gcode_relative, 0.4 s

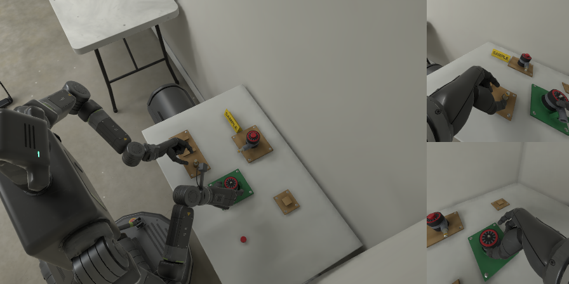R 458 -139 82, 53 32 -79, 52 -85 1, 46, tips 14 5 124, 15 88 126, 6 44 68, -10 41 59, -22 41 53. L 406 68 65, 43 -64 -64, -83 -56 0, 22, tips 15 -21 124, 15 -72 126, 6 -44 74, -10 -40 66, -21 -39 60. Base. Camera 150 -488 1303, 27 39 -88, 81 -59 -2

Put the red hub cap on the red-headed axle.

T1 G91 G1 X-34.8 Y-70.3 Z-18.9 A-0.4 B0.7 C-12.5 S46.3
T1 M100 (thumb) 0.0 1.0 0.0
T1 M100 (middle) 0.0 0.1 2.9
T1 M100 (ring) 0.1 -0.2 3.4
T1 M100 (little) 1.1 -1.6 3.3
T2 G91 G1 X0.0 Y0.0 Z0.0 A0.0 B0.0 C0.0 S21.8
